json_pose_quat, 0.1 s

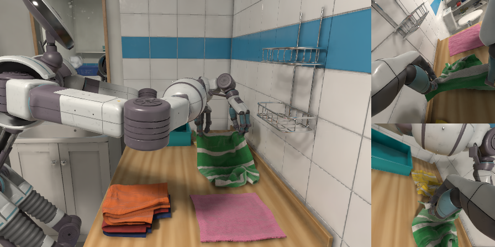R 756 2 183, 5 5 -100, 65 76 8, 1, tips 21 42 154, 33 62 155, 6 66 155. L 934 -25 183, 7 -6 -100, -28 96 -8, 3, tips 21 -46 154, 29 -72 153, 6 -66 156. Base. Camera 414 -1132 543, 22 94 -26, 97 -22 1
{"right": {"position": [0.756, 0.002, 0.183], "rotation": [0.016, 0.348, 0.937, 0.035], "gripper": 0.001, "thumb": [0.021, 0.042, 0.154], "index": [0.033, 0.062, 0.155], "middle": [0.006, 0.066, 0.155]}, "left": {"position": [0.934, -0.025, 0.183], "rotation": [0.030, -0.141, 0.989, -0.035], "gripper": 0.003, "thumb": [0.021, -0.046, 0.154], "index": [0.029, -0.072, 0.153], "middle": [0.006, -0.066, 0.156]}, "base": [0.000, 0.000, 0.000]}

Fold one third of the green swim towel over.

{"right": {"position": [0.751, -0.003, 0.200], "rotation": [0.022, 0.348, 0.937, 0.033], "gripper": 0.000, "thumb": [0.025, 0.072, 0.142], "index": [0.028, 0.044, 0.146], "middle": [0.007, 0.055, 0.150]}, "left": {"position": [0.929, -0.028, 0.200], "rotation": [0.032, -0.138, 0.989, -0.036], "gripper": 0.000, "thumb": [0.024, -0.073, 0.143], "index": [0.029, -0.060, 0.149], "middle": [0.007, -0.055, 0.150]}}
